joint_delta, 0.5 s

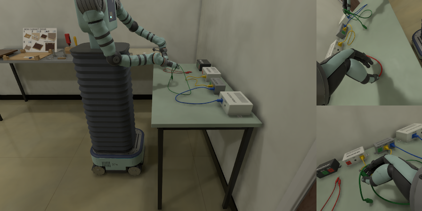R joints 12 -7 -27 75 -10 -30 106, 495 58 926, 38 80 -47, 86 -49 -14, 7, tips 12 28 104, 20 48 105, 6 48 106. L joints 21 52 -41 73 101 -54 -44, 415 338 847, -5 9 -99, -52 85 11, 30, tips 13 -18 104, 20 -61 105, 5 -60 105. Torso joints 418. Base. Camera 379 -1266 1343, -1 87 -50, 100 1 0

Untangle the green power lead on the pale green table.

R500500500500500500500493t502512496i499495498m499494497 L508595511637516461617499t500500500i500500500m500501500 B500500500
